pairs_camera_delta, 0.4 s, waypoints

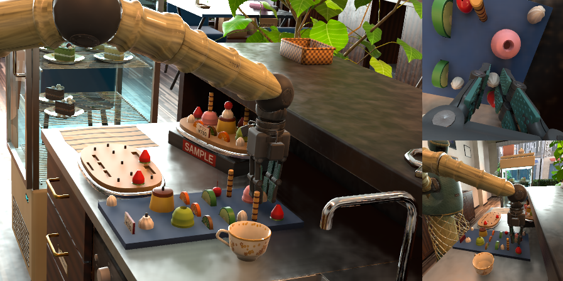R 116 116 1580, -8 95 31, 94 -4 35, 19. Base. Camera 657, 8 -95 -31

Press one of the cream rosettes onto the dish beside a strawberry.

position x=-46 y=-54 z=+3 rotation rx=-0.5 ry=+7.2 rz=+2.6 grip=-11
